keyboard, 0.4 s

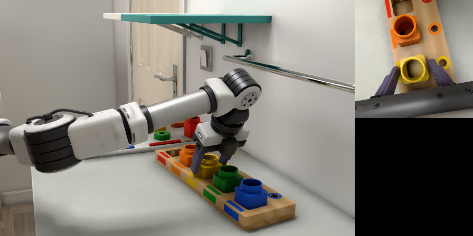R 75 347 875, -22 88 42, 89 1 46, 64. Base. Camera 402, 0 26 97, 100 -1 0

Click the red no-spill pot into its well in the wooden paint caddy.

> r12 w1
